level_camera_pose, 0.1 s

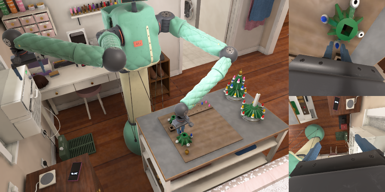R -666 583 931, 0 100 0, -88 0 -47, 110. L 152 1132 925, 0 100 0, -88 0 -48, 24. Base. Camera 1977, -6 65 76, 100 9 0
R334646483500600500412500453110 L538783481500600500412500452024 B500500500

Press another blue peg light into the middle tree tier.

L538779482
